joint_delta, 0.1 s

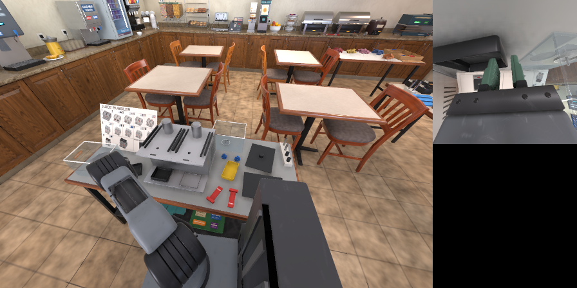R joints 35 70 63 -43 26 68, 571 -428 779, 20 -50 -84, 93 37 0, 24. Torso joints 497. Base. Head -83 43. Camera -50 84 1530, 9 -73 -68, -99 -12 0

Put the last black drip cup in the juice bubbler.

R500503500495498506500
